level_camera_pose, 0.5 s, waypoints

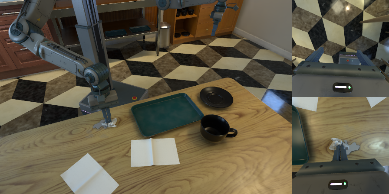R -170 559 485, 8 97 -22, -94 0 -35, 2. L 446 436 1139, 0 100 0, -41 0 -91, 110. Camera 1330, -1 67 75, 100 2 0
R457640371508597478406500465002 L611609535500600500459500409110

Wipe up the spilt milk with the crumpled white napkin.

R457640371508597479406500465001 L612609535
